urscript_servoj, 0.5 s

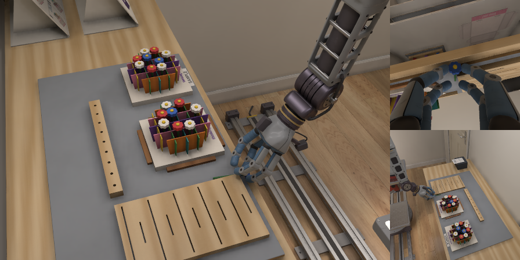R joints 72 36 133 91 39 121, 551 -359 30, 64 5 -76, 12 98 17, 21, tips 18 -18 147, 18 19 147, -18 15 146, -18 -15 146. Torso joints 438. Base. Camera 861 214 777, -23 -68 -70, -95 31 0
servoj([1.2583, 0.6364, 2.3257, 1.5871, 0.6783, 2.1185])
rq_move(213)
set_thumb([0.018, -0.018, 0.147])
set_index([0.018, 0.019, 0.147])
set_middle([-0.018, 0.015, 0.146])
set_ring([-0.018, -0.015, 0.146])
set_torso([0.438])
set_base([0.000, 0.000, 0.0000])

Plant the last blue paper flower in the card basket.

servoj([1.2562, 0.5611, 2.3222, 1.4823, 0.6826, 2.2445])
rq_move(244)
set_thumb([0.018, -0.015, 0.146])
set_index([0.018, 0.017, 0.146])
set_base([0.000, 0.000, 0.0001])
